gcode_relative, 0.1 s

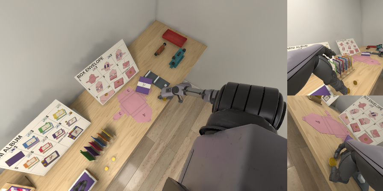R 224 -452 801, 0 0 -100, 94 35 0, 15, tips 15 25 109, 22 65 110, 5 45 64, -12 42 57, -28 39 52. L 321 253 993, 5 -69 -72, -78 43 -46, 96, tips 15 12 123, 26 -105 124, 5 -106 125, -16 -106 122, -40 -102 103. Base. Camera 188 -50 1768, 18 -33 -93, -87 -49 0

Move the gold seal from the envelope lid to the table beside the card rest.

T1 G91 G1 X0.4 Y-0.7 Z-0.4 A0.0 B0.0 C0.0 S0.0
